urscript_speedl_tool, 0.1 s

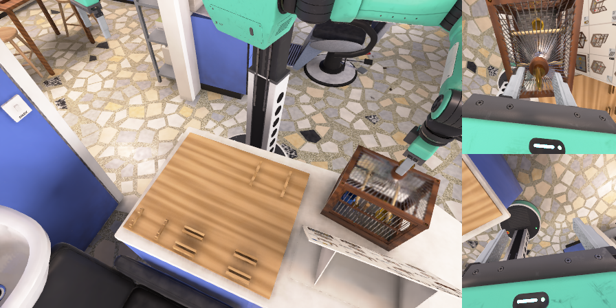R -476 462 881, 0 100 0, -76 0 65, 110. L 472 604 395, 0 100 0, -75 0 -66, 48. Base. Camera 930, -2 81 59, 100 2 0

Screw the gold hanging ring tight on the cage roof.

speedl(in_tool([0.000, 0.000, 0.000, 0.00, 0.00, 0.00]), a=5) # right
rq_move(0) # right
speedl(in_tool([0.007, -0.003, 0.000, -0.02, 0.01, 0.76]), a=5) # left
rq_move(237) # left
set_base([0.000, 0.000, 0.00])
